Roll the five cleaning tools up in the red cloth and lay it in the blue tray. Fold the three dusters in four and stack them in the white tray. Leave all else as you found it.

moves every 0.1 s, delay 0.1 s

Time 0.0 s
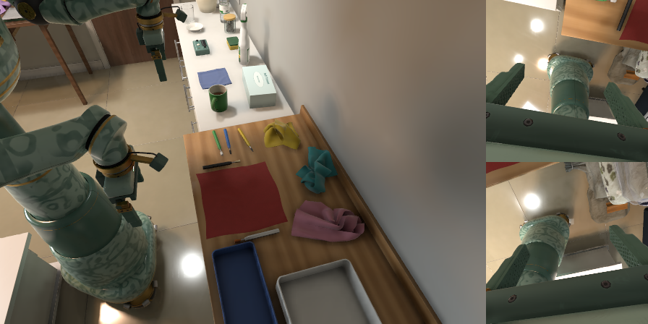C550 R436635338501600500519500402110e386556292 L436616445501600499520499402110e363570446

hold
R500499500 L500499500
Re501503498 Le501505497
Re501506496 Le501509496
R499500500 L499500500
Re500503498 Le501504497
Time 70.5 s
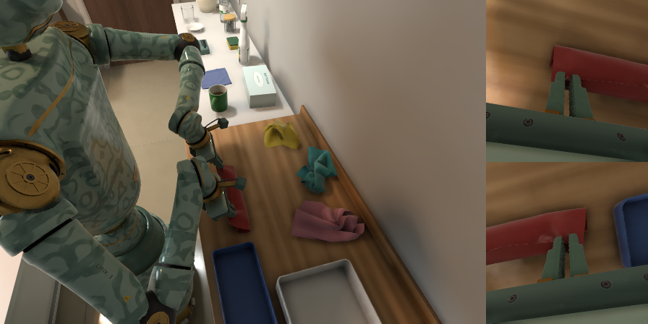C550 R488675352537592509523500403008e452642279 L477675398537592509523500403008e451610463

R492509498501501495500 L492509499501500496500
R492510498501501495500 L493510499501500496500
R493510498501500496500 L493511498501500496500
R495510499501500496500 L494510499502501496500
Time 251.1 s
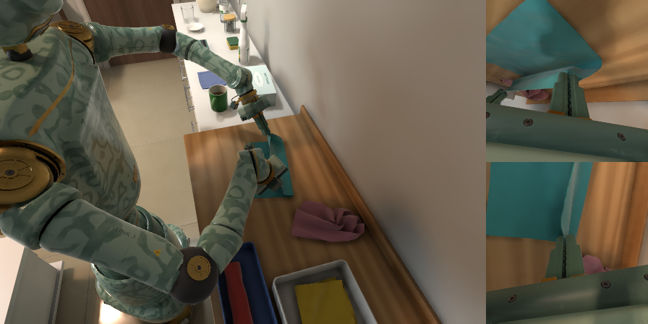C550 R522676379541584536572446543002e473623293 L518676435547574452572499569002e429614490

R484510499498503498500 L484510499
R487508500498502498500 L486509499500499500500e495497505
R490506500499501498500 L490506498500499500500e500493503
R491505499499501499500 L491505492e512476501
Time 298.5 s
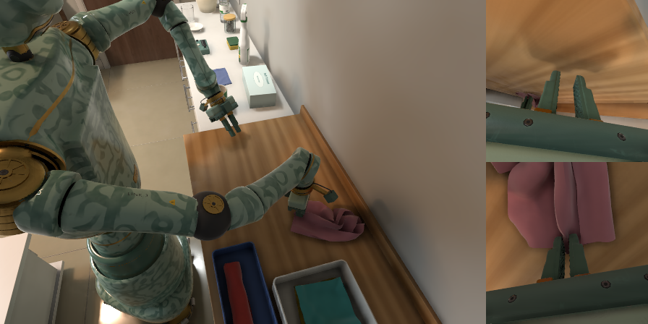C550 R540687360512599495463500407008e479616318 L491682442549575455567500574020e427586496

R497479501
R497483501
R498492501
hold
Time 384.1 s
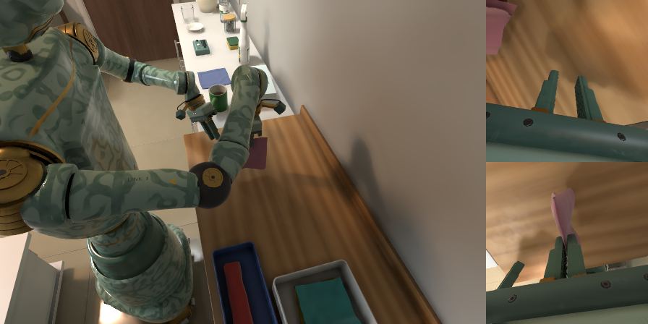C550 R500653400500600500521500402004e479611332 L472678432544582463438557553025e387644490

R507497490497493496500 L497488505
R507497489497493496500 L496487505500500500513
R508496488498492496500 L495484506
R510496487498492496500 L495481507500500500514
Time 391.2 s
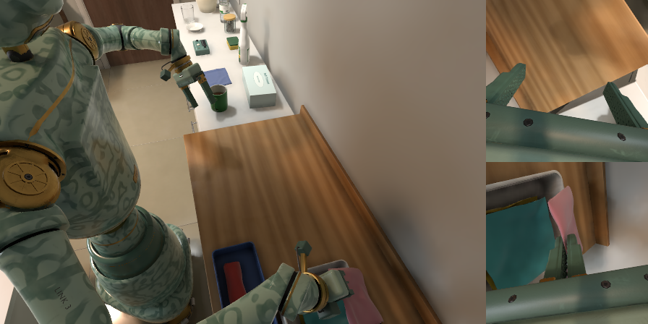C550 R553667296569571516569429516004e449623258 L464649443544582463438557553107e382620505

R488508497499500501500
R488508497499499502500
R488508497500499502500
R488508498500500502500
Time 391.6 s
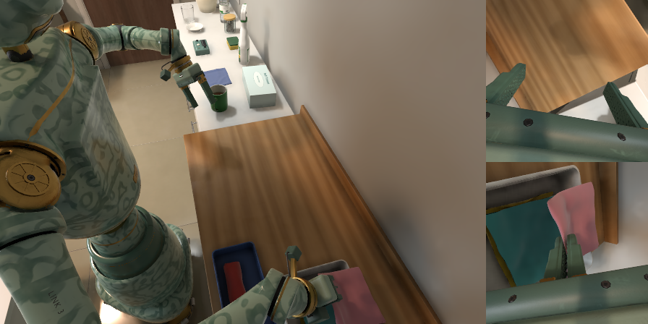C550 R547671295567572516570431517004e446622255 L464649443544582463438557553107e382620505

R489508498499500502500
R490508497499500502500
R491507497500500502500
R494504499
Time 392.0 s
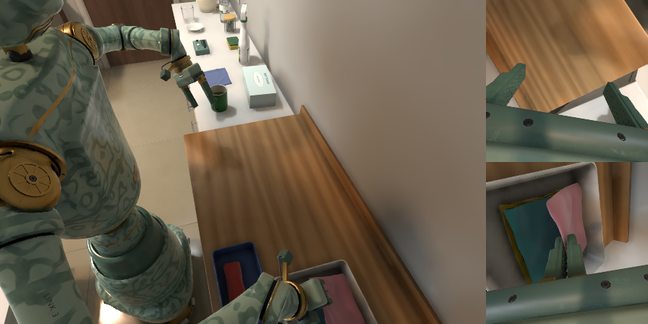C550 R543675294565574516572433518004e444622253 L464649443544582463438557553107e382620505

hold
hold
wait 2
R496503498499500501500
R493506498499500502500
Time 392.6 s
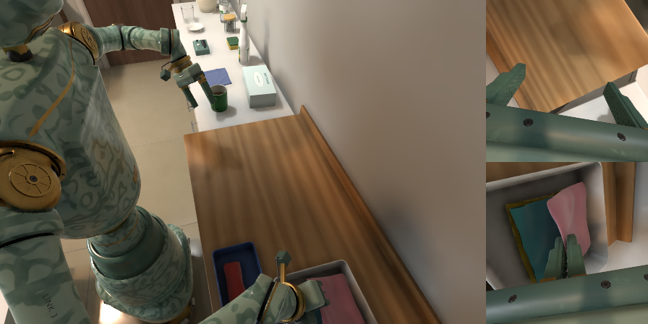C550 R542675294565575516572433518004e443622252 L464649443544582463438557553107e382620505

R492507498499500502500
R493507498499500502500
R494507498499500503500
R494507499
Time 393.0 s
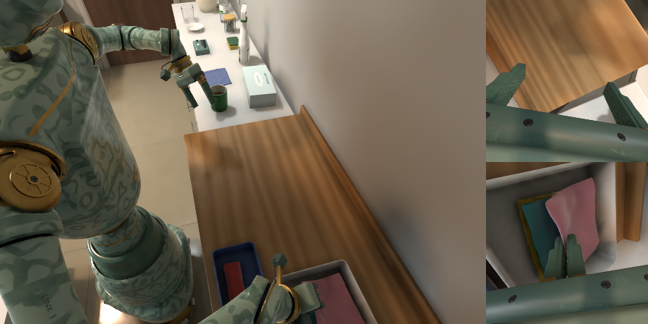C550 R539678293563577514574436518004e442621252 L464649443544582463438557553107e382620505

R495508499500500501500
R496508499
R497507500
R498505499500500500510
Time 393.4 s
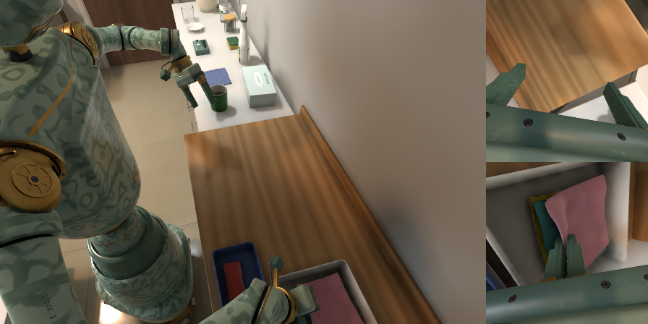C550 R537683292561578514576438519004e441622252 L464649443544582463438557553107e382620505

R498502499500500500505
hold
R498499500500500500506
R498498500500500500507
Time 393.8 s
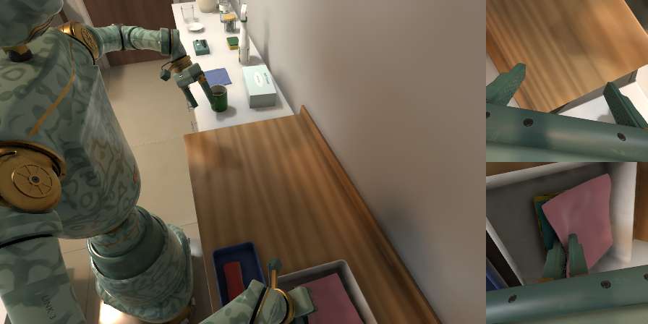C550 R536684292561578514576438518008e441622252 L464649443544582463438557553107e382620505

R496498499500500501500
R493497498500500502500
R490496498499500502500
R488496497
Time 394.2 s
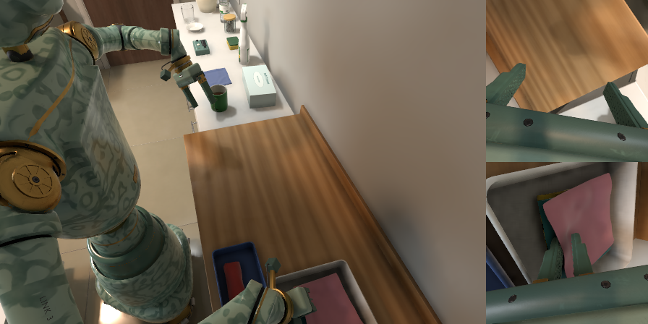C550 R534683292560579514577439518014e440621251 L464649443544582463438557553107e382620505

R490495497500500502500
R492493498500500503506
R495491499499500505500
R496489499498500508505
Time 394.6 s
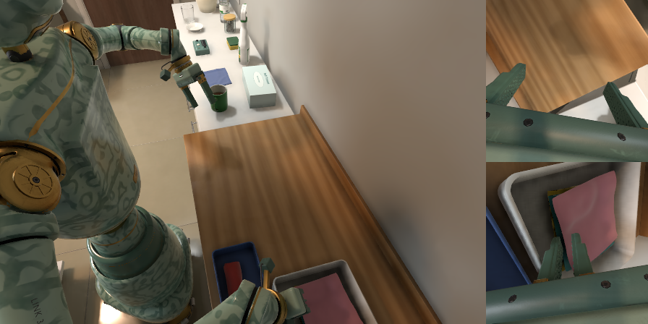C550 R530681291557581513579441519020e438618248 L463649443544582463438557553107e382620505

R497486499497500510500
R497482499497500510505
R498478500498500510500
R498478500498500509500
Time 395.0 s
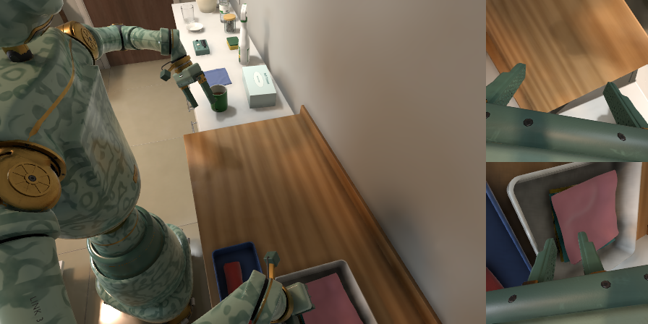C550 R528674290546588510586453521030e441615249 L464649443544582463438557553107e382620505

R498486500
R499495500500500502500
R500499500500500501500
R500500500
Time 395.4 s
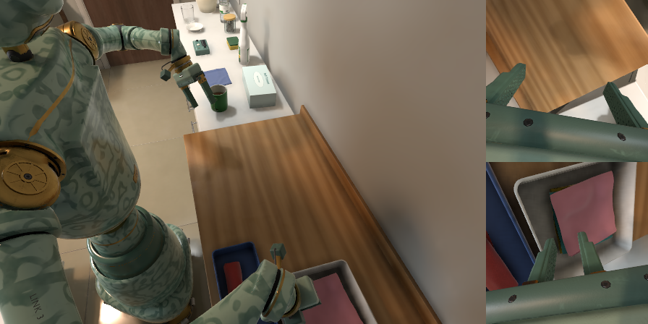C550 R528668290538592509589461521030e444613250 L464649443544582463438557553107e382620505

R500499500500500500513
R498494500498500501500
R496489500496501501514
R494485500495501502500
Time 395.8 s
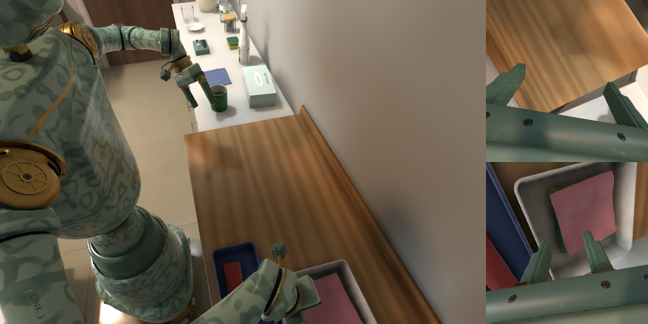C550 R528667290537592508590462522043e444613250 L464649443544582463438557553107e382620505

R494481500494501503513
R493478500492502503500
R491475501491502504513
R490471501490502504500
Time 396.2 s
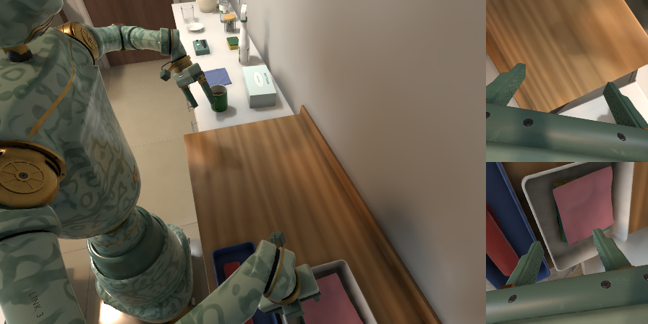C550 R525659290534594498592467523069e446611250 L464649443544582463438557553107e382620505

R489468500489502504513
R489467500489502505500
R489467500489502505513
R489470500490503505500
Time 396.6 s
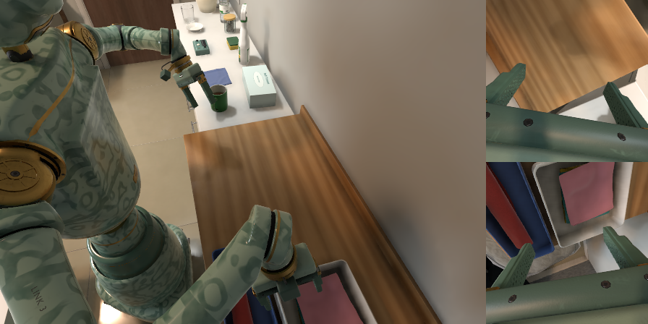C550 R520646290528594482594477525095e451607253 L464649443544582463438557553107e382620505

R490473500491503505500
R492476500492502504500
R494479500493501503500
R494483500494501503500
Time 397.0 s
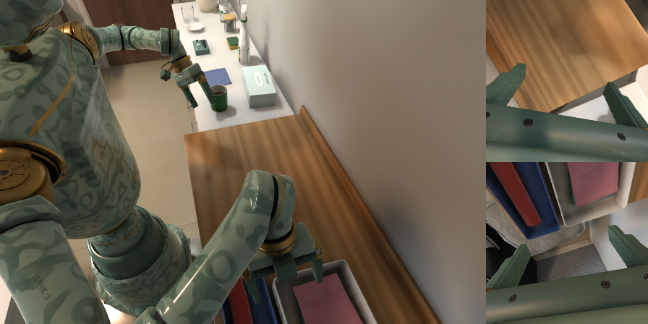C550 R516634290521593469596486524108e457600256 L464649443544582463438557553107e382620505

R495487500495501502500
R497493500
R499498500499500501500
hold
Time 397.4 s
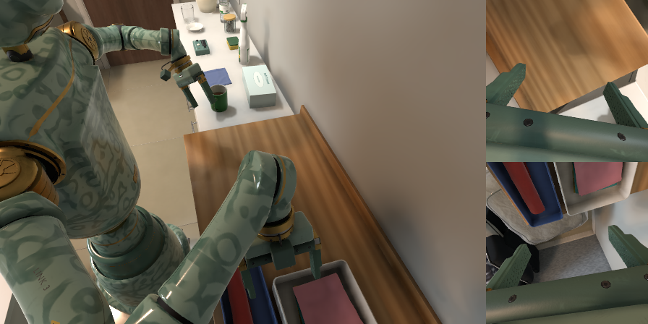C550 R514629290519591462597490524108e459595257 L464649443544582463438557553107e382620505

hold
hold
hold
hold
